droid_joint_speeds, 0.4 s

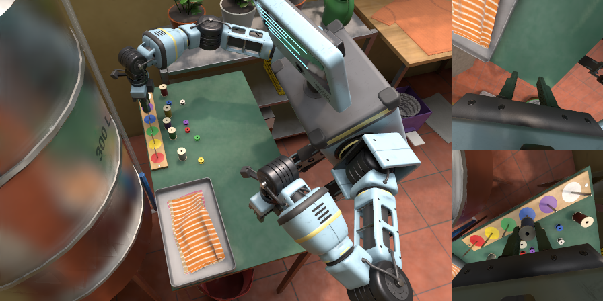R joints 132 33 -92 62 -86 96 -137, 656 -286 100, 0 -1 -100, -25 -97 1, 29. L joints 140 63 -80 129 112 -104 0, 380 272 164, 0 0 -100, -93 -36 0, 40. Torso joints 299. Base. Camera 588 579 983, -15 -54 -82, -96 27 0

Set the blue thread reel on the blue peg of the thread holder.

[-0.04, 0.01, -0.01, 0.02, -0.02, -0.04, 0.01, 0.76, 0.00, 0.00, 0.00, 0.00, 0.00, 0.00, 0.00, 0.63, 0.000, 0.000, 0.000, 0.000]
